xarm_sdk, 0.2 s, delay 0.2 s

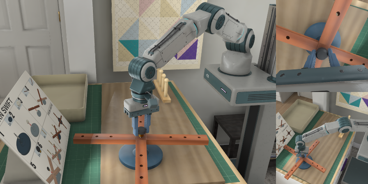R 602 414 920, 0 0 -100, 95 31 0, 32. Base. Camera 734 1203 1418, -14 -91 -40, -99 14 1
arm.set_servo_cartesian([602.1, 414.4, 920.1, 180.0, -0.2, 108.3])
arm.set_gripper_position(251)
base.move(0.0, 0.0, 0.0)

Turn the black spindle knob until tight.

arm.set_servo_cartesian([603.1, 415.0, 920.0, 180.0, -0.1, 62.0])
arm.set_gripper_position(0)
